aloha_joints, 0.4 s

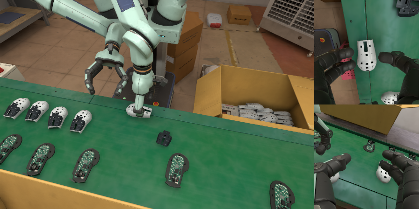R joints 11 72 40 126 46 -104 54, 657 36 117, 93 17 -32, 23 -96 18, 71, tips 0 -48 176, 15 46 178, -15 46 178. L joints -45 78 -76 91 42 74 121, 645 186 55, 0 0 -100, 100 -1 0, 49, tips 0 37 159, 15 -35 161, -15 -35 161. Torso joints 466. Camera 1076 322 582, -64 -12 -76, -22 98 2
[-0.777, 1.369, -1.333, 1.588, 0.727, 1.299, 2.106, 0.32, 0.000, 0.037, 0.159, 0.015, -0.035, 0.161, -0.015, -0.035, 0.161, 0.196, 1.254, 0.698, 2.191, 0.797, -1.810, 0.940, 0.47, 0.000, -0.048, 0.176, 0.015, 0.046, 0.178, -0.015, 0.046, 0.178, 0.466]

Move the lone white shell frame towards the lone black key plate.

[-0.775, 1.384, -1.330, 1.592, 0.746, 1.296, 2.129, 0.32, 0.000, 0.037, 0.159, 0.015, -0.035, 0.161, -0.015, -0.035, 0.161, 0.196, 1.253, 0.698, 2.191, 0.797, -1.809, 0.939, 0.47, 0.000, -0.048, 0.176, 0.015, 0.046, 0.178, -0.015, 0.046, 0.178, 0.466]
